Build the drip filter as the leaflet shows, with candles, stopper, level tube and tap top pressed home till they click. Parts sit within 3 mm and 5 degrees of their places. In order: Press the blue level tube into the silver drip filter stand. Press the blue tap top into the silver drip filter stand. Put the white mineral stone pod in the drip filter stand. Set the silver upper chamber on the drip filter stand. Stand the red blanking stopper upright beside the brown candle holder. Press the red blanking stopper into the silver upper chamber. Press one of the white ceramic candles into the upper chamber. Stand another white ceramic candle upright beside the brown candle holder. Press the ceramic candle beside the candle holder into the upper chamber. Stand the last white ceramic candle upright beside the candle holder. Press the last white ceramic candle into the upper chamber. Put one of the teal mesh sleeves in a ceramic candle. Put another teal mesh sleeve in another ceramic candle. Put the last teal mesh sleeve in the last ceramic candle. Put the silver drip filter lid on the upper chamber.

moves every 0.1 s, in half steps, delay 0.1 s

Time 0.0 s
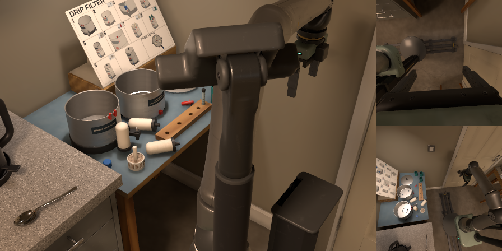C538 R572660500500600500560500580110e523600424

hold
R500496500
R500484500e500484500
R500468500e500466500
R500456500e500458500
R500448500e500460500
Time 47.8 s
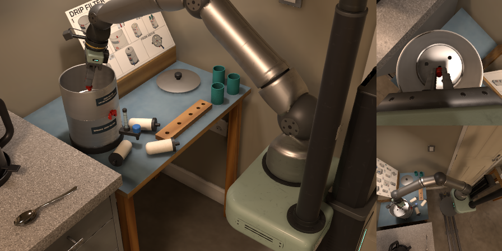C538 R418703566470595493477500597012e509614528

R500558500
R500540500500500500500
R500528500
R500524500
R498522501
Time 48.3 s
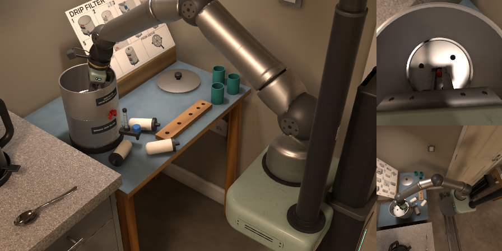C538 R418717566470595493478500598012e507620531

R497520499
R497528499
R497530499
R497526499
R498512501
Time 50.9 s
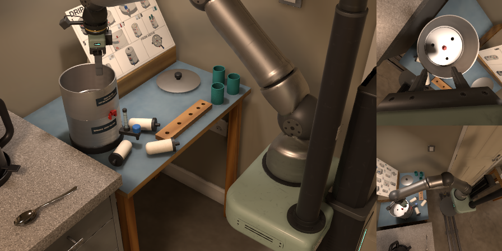C538 R433683559498600506481494598056e512603516

R595564456523508445500
R588576456521508446500
R579586459519508451500
R570594464517506458500
R558604471513504466500
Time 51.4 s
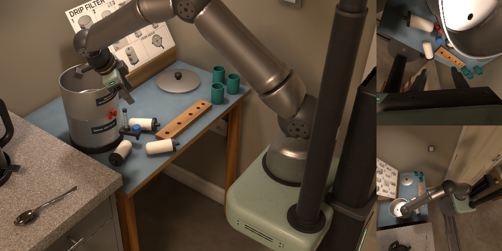C538 R457702547544587523483483597056e504605503

R543610478510502473500
R527612486507502483500
R518608491505502490500
R509586495
R501562497
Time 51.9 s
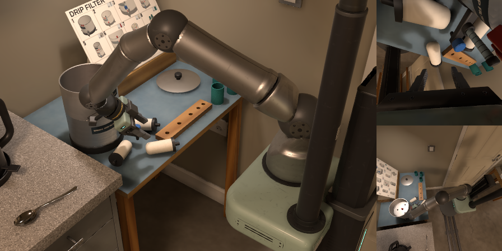C538 R466732543561574528482479596056e489622501

R500532500
hold
hold
R507520502
R513542506
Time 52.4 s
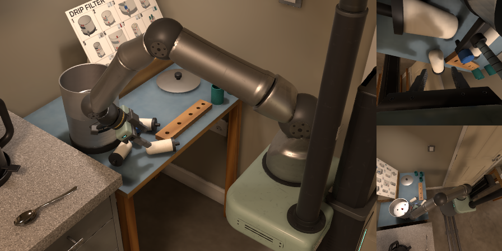C538 R466739543560575528481479596056e487628502

R515546507
R513540508
R511534507
R508528504
R504516501
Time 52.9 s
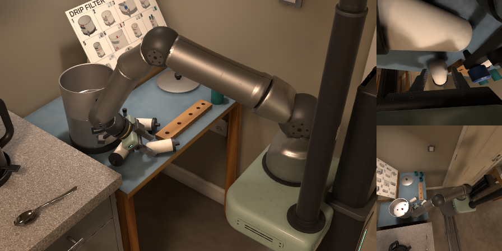C538 R470751545560575528481479596056e484635504

R503504501
hold
R500500500500500500460
R500500500500500500460
R500500500500500500460
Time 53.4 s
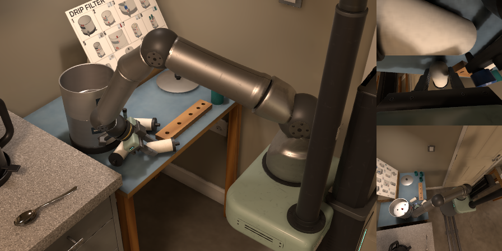C538 R470751545560575528481479596041e484635504

R500500500500500500490
R500500500500500500490
R500500500500500500490
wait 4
R499468498498502507500
R497434499498504511500
R497404499497504516500
R495388498496506518500
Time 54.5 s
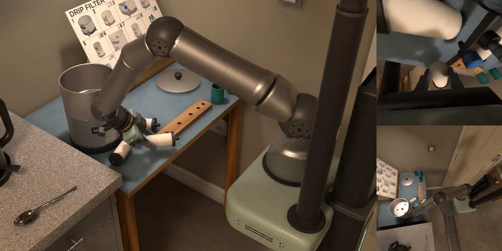C538 R470738545554580526485479597041e490622504

R497378497494506519500
R496378499494506519500
R489382504495508523500
R477384508497510527500
R457390517497510533500
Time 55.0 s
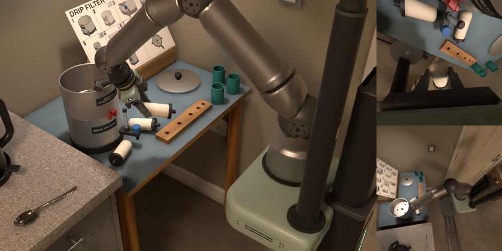C538 R468708545539590519495481598041e507601502

R437400527495512540500
R420414537495514546500
R405424544498514549500
R400428548501514551500
R399430549502514552500
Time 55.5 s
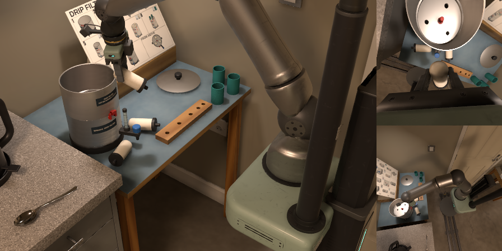C538 R447683554500599514514486598041e520592504

R397430551504514554500
R398430553506516553500
R399434551509516554500
R403444549511516555500
R420484543513516555500
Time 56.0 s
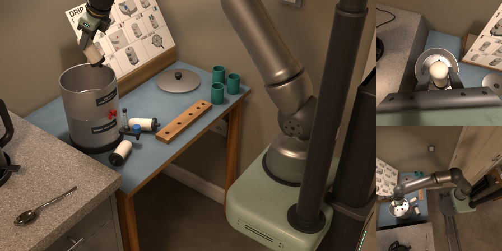C538 R419663568454586522534494594041e521593509

R439524532513516555500
R466544518511512543500
R490548508510508528500
R498532501505504515500
R499514498501502504500
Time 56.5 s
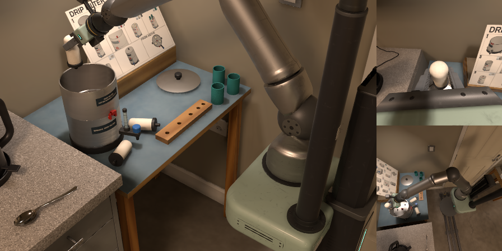C538 R407671575428559536545500589041e521595514

hold
hold
R500532500
R499566498
R499588498
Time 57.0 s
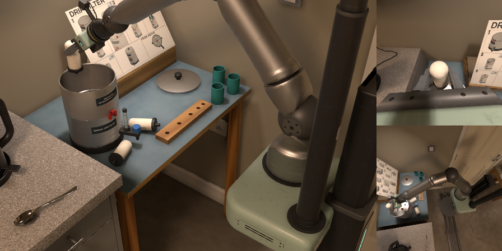C538 R407676575429560537546500589041e519596514

R502594499
R503588501
R500578500
R502556499
R502536499
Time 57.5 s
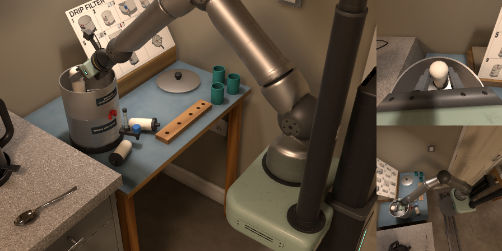C538 R407700574429560537546500589041e513606522

R500526500
R497524499
R496522501
R496522501
R494524502
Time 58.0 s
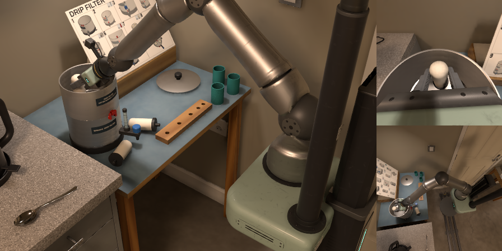C538 R407705575428559537546500589041e511610525

R496522501
R498510501
R503500497
R503498497497500497500
hold
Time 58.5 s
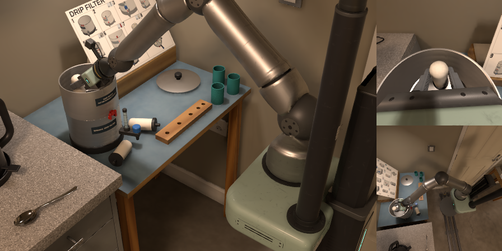C538 R407705574428559537546500589041e511610525

hold
hold
hold
R500498500498500501510
hold
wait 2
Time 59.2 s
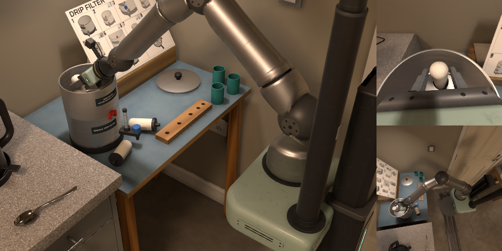C538 R407705574428559537546500589051e511610525

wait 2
R502468499
R502434499499500498500
R509406497499498496500
R523398492495496493513
R558420479488492483500
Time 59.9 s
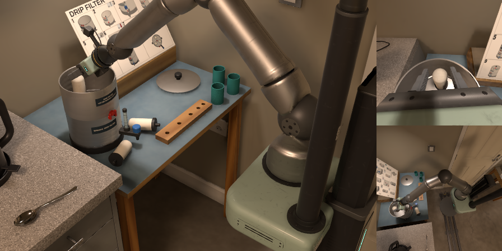C538 R409689574429561535545500589051e519599519

R590460468480486473500
R606508464476484468500e571468509
R612546462473484467500e555482512
R610562459473482467500
R611566465473482467500
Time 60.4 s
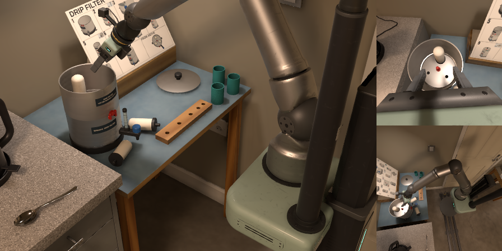C538 R432685566443580516535507593064e534591520

R602576476471482461500
R590584491469480456500
R567588514470478451500
R546588534470476451500
R526588548470476451500
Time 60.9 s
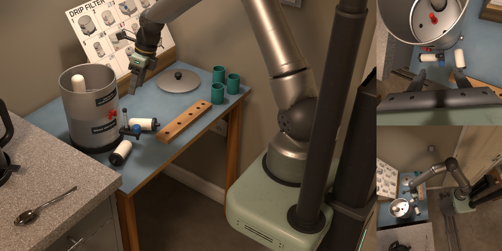C538 R458705562477596484523521595064e534598531

R514586557472478451500
R507586555478480455500
R506588547481484464500
R504580528488490477500
R502566512496494489500
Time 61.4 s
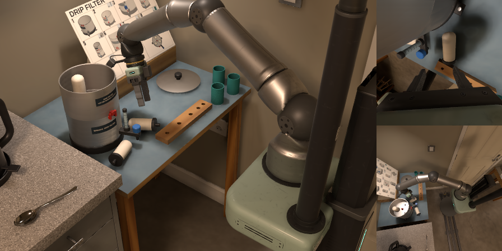C538 R462731577525588460517537591064e510644548

R501538502
R500514500
hold
hold
R503520497
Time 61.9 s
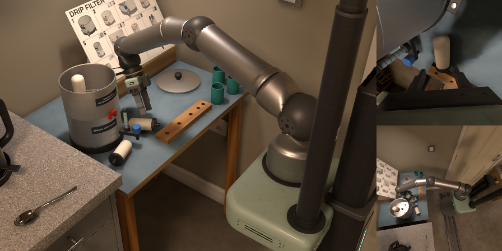C538 R462738578528587460516537591064e508648549

R506540494
R506544492
R506538492500502500500
R506532492
R502526495
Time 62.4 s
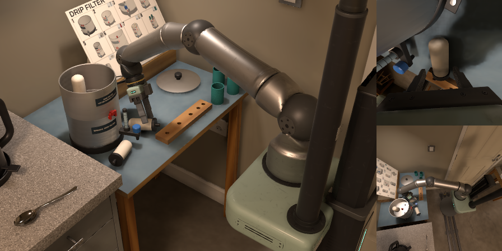C538 R464747576528587459517537591064e508652549

R501514497
hold
hold
R500500500500500500460
R500500500500500500460
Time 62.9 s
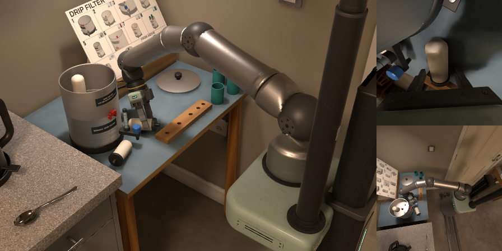C538 R464750575528587459517537591064e508653550

R500500500500500500460
R500500500500500500490
R500500500500500500490
R500500500500500500490
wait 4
R502476499502504506500
R501456497508510510500
R504462492516522522500
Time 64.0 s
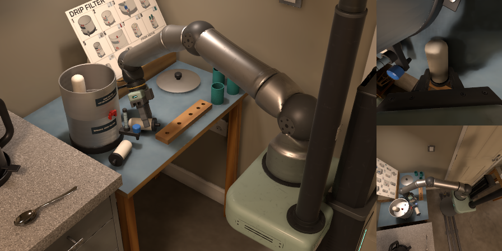C538 R464749575526588459518537591041e509650550

R504484488524534532500
R509492488527538535500
R507492489527538535500
R507492491527536535500
R507490491528536537500
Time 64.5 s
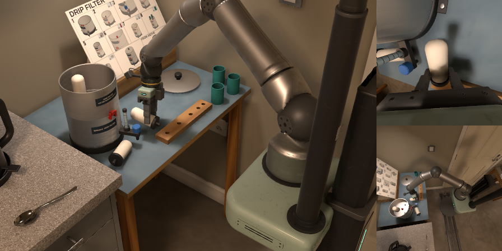C538 R466743572490597478537524590041e523622547

R508490493531536534500
R511488494532536531500
R513488493534536530500
R515488495537538527500
R513488495538538525500
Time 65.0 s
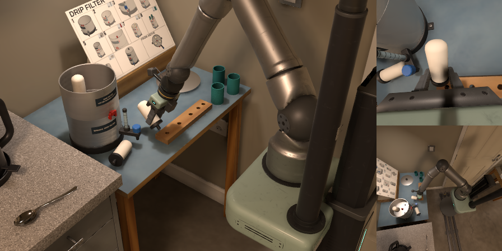C538 R469741570458589516561514578041e533609543

R516486497540536522500
R518484496541536519500
R518484496543538519500
R520484495544538516500
R521484494543538514500
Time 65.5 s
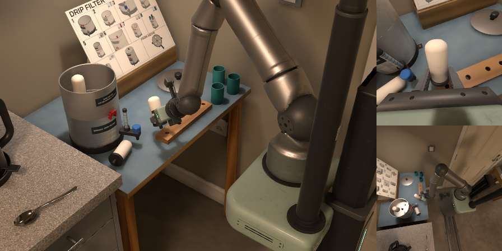C538 R474737569456565562584504555041e522611537

R522484490545538514500
R521488488543536512500
R514508493531526510500e443576495
R507528495519516506500
R502524499
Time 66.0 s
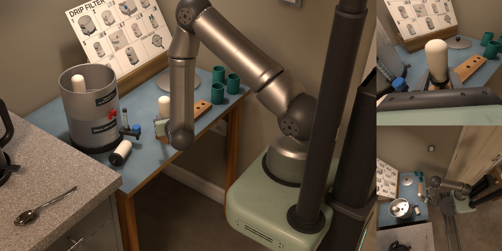C538 R480735566477530593597500524041e501632533

R499508498
hold
hold
hold
hold
